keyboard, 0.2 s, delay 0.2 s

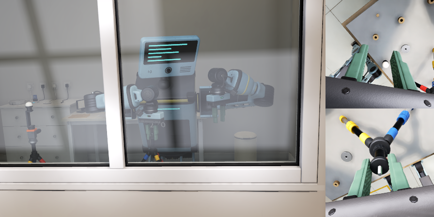R -68 418 1595, 0 100 0, -91 0 41, 26. L 249 349 1602, 1 100 -2, -81 0 -59, 36. Base. Camera 643, -1 17 98, 100 4 0

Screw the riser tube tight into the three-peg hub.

R> e24 x26
